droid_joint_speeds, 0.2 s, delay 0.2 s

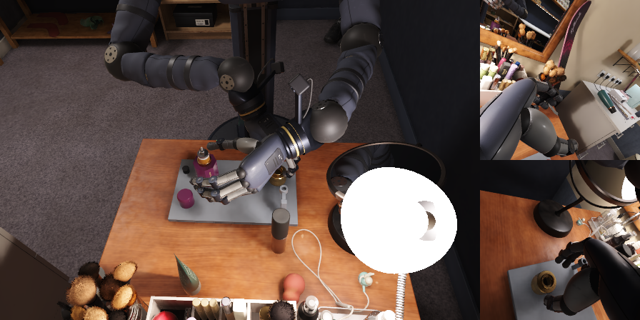R joints 45 25 -60 100 38 -67 25, 532 -13 86, -2 2 -100, 80 60 0, 55, tips 15 12 125, 24 82 125, 6 82 125, -10 40 66, -21 40 59. L joints 49 0 -38 58 90 -44 18, 634 -160 228, -32 -91 -27, -94 33 0, 68, tips 15 -5 125, 21 -88 125, 4 -88 125, -12 -89 122, -27 -89 109. Torso joints 699. Camera 991 -106 674, -63 1 -78, 8 100 -5

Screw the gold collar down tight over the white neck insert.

[0.01, -0.02, -0.02, -0.02, 0.01, -0.02, -0.02, 0.43, 0.000, 0.000, 0.000, 0.000, 0.000, 0.000, 0.000, 0.000, 0.000, 0.000, 0.000, 0.000, 0.000, 0.000, 0.000, 0.01, -0.02, -0.02, -0.08, 0.11, -0.02, -0.10, 0.29, 0.000, 0.000, 0.000, 0.000, 0.000, 0.000, 0.000, 0.000, 0.000, 0.000, 0.000, 0.000, 0.000, 0.000, 0.000, -0.001]
